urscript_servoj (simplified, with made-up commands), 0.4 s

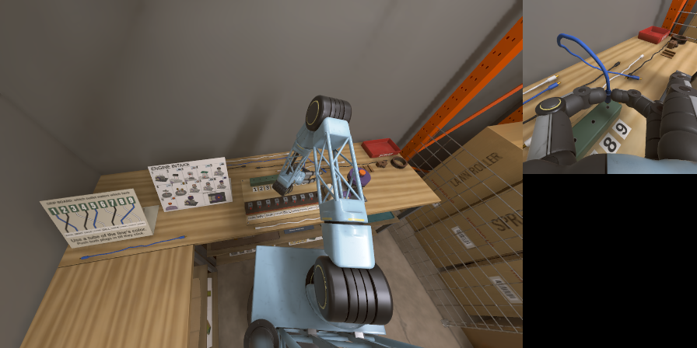R joints 0 68 15 117 45 -83 83, 746 -35 112, 75 -57 -33, -60 -80 0, 6, tips 0 -18 158, 30 106 172, 0 11 160, -30 95 176. Torso joints 661. Base. Head 3 53. Camera 14 207 1004, 60 3 -80, 5 -100 0
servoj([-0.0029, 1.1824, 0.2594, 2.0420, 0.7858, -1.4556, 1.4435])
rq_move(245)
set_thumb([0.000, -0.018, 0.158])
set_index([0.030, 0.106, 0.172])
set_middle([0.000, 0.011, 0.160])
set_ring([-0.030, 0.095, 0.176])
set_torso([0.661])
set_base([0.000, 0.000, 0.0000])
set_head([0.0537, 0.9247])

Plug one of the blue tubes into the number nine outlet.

servoj([0.0057, 1.1860, 0.2642, 2.0375, 0.7848, -1.4260, 1.4332])
rq_move(255)
set_thumb([0.000, -0.002, 0.147])
set_index([0.030, 0.108, 0.171])
set_middle([0.000, -0.013, 0.144])
set_base([0.000, 0.000, 0.0001])
